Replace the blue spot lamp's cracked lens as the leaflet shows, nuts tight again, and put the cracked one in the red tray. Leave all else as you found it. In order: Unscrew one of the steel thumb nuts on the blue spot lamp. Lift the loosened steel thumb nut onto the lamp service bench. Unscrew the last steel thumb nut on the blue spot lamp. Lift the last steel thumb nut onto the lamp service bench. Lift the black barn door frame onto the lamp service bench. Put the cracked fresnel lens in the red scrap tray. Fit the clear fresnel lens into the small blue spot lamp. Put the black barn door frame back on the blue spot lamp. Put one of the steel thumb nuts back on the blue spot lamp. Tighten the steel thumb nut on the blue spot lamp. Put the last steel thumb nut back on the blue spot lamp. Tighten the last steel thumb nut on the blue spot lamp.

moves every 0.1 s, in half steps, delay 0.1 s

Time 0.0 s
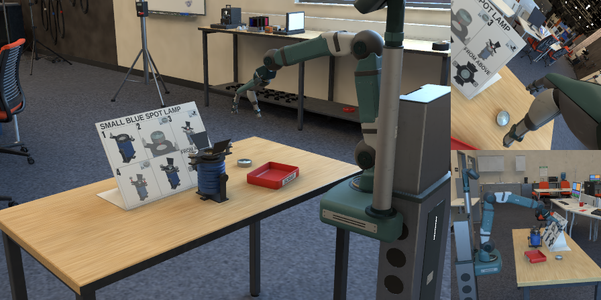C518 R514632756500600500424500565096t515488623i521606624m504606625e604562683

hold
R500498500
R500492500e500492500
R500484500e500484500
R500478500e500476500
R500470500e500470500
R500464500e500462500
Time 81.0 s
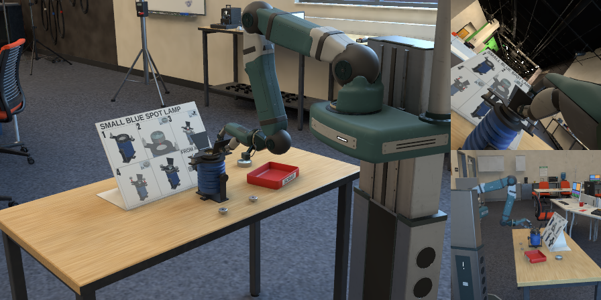C518 R491640683448570550453428551000t515541624i520554625m504554625e521538659

R501468499
R501464490500498500500
R498468476500496500500
R492474455501490501500
R488480433501486501500
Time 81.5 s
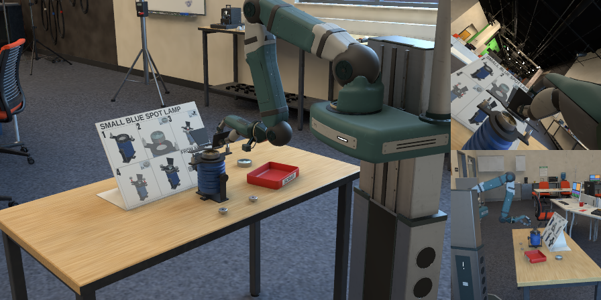C518 R491632677446569548451428550000t515541624i520554625m504554625e521530655

R483490414500480500500
R476500405500476500500
R468518408500474500500
R459536417500476500500
R454556431499478501500
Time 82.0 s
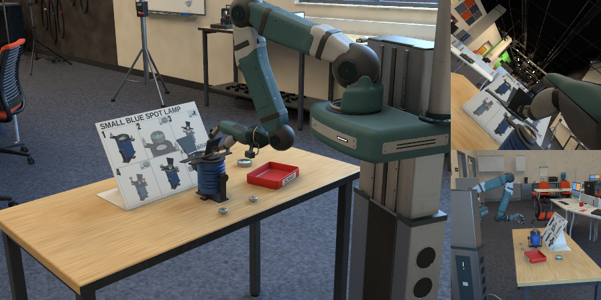C518 R485633656439570537443428540000t515541624i520554625m504555625e512532645

R449572446499480501500
R449582464500486500500
R451588480500490500500
R453590492500492500500
R455590499
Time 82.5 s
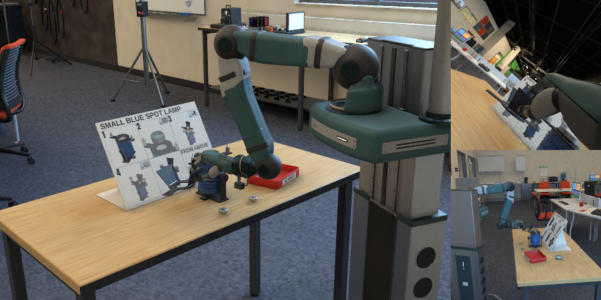C518 R470657646434569528438428531000t515541624i520554625m504555625e501556636

R462582506
R471570508
R482554505500500500500
R490542502
R496536502
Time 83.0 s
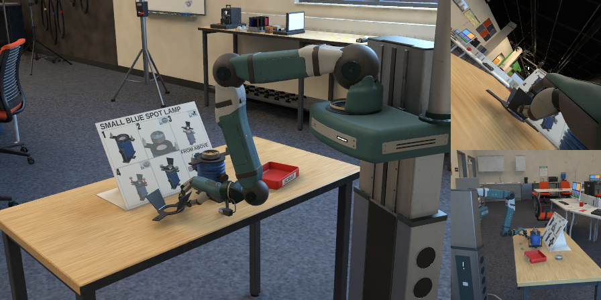C518 R463675647433569527438428530000t515541624i520554625m504555625e500572635

R499532501t501509497i500493498
R501522501t500503499i500498499m500499499
Rt500499500i500501500m500501500
Rt500497500i500503500m500504500
Rt500495500i500505500m500505500
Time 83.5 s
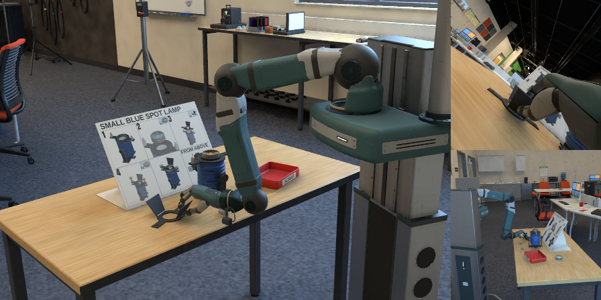C518 R463679647433569527438428530002t515539624i520556625m504556625e501577635

Rt500486500i500513500m500512500
Ri500510500m500510500
Rt500491500
hold
R501498499t500495500i501505500m500505500
